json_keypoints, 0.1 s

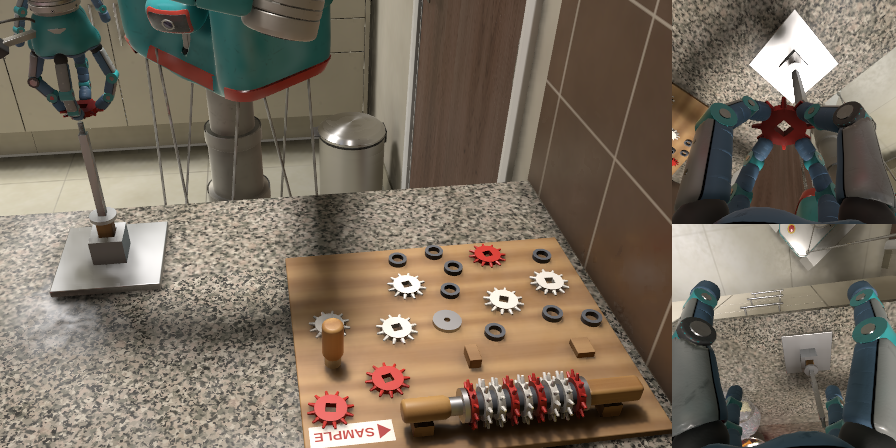R 350 60 1178, 0 0 -100, 0 100 0, 126, tips 0 -73 123, 72 0 123, 0 72 123, -72 0 123. L 450 293 1162, -2 1 -100, 78 -63 -2, 35, tips 0 24 122, 24 0 122, 0 -24 123, -24 0 123. Base. Camera 800 1115 1568, -57 -57 -59, -70 71 0
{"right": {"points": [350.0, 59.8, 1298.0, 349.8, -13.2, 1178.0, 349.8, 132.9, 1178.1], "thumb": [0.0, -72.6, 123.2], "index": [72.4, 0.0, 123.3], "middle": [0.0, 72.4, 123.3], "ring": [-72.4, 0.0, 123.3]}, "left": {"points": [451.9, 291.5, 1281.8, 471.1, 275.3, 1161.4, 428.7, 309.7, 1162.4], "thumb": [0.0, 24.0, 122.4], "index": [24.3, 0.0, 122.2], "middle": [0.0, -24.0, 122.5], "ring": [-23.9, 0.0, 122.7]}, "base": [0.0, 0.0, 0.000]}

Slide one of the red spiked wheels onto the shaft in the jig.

{"right": {"points": [349.6, 60.2, 1298.0, 349.5, -12.8, 1178.0, 349.5, 133.3, 1178.1]}, "left": {"points": [459.2, 272.5, 1278.4, 472.6, 260.6, 1158.1, 442.0, 286.2, 1158.7], "thumb": [0.0, 11.4, 116.9], "index": [7.3, 1.0, 115.2], "middle": [0.0, -5.3, 114.3], "ring": [-6.9, 1.0, 116.0]}, "base": [0.1, 0.0, 0.000]}
